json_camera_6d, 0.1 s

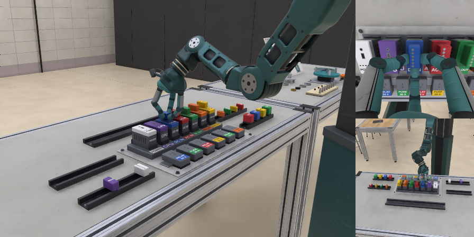R -34 -12 1139, -15 90 41, 93 -1 36, 13, tips 0 -17 151, 14 8 151, -9 5 149. Base. Camera 1245, 2 -95 -31
{"arm": {"position": [-0.034, -0.012, 1.139], "rotation": [-0.326, -0.441, 0.836, 0.933, -0.008, 0.360], "gripper": 0.013, "thumb": [0.000, -0.017, 0.151], "index": [0.014, 0.008, 0.151], "middle": [-0.009, 0.005, 0.149]}, "base": [0.000, 0.000, 0.000]}

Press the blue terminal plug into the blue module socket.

{"arm": {"position": [-0.036, 0.002, 1.146], "rotation": [-0.332, -0.400, 0.854, 0.937, -0.034, 0.349], "gripper": 0.034, "thumb": [0.001, 0.019, 0.125], "index": [-0.026, -0.019, 0.109], "middle": [0.023, -0.015, 0.119]}, "base": [0.000, 0.000, 0.000]}
